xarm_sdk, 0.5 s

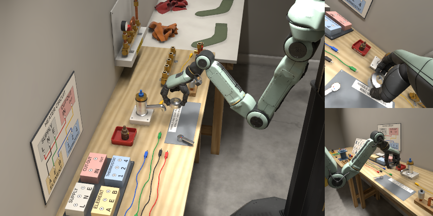R 506 -268 148, 0 0 -100, 93 -37 0, 48, tips 20 22 149, 31 88 150, 8 90 150, -13 50 70. Base. Camera 866 1448 1471, -14 -78 -61, -98 18 -1
arm.set_servo_cartesian([505.9, -268.2, 147.8, 179.9, 0.1, 68.0])
arm.set_gripper_position(356)
arm.move_thumb(19.8, 21.9, 148.5)
arm.move_index(31.2, 88.3, 149.9)
arm.move_middle(8.1, 90.1, 149.6)
arm.move_ring(-13.4, 49.8, 69.6)
base.move(0.0, 0.0, 0.0)

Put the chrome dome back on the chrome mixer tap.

arm.set_servo_cartesian([602.5, -330.1, 194.7, 179.9, 0.1, 68.0])
arm.set_gripper_position(246)
arm.move_thumb(23.8, 63.1, 135.5)
arm.move_index(28.4, 66.5, 144.7)
arm.move_middle(7.5, 68.2, 142.6)
arm.move_ring(-13.4, 50.7, 67.7)
base.move(0.1, 0.0, 0.0)
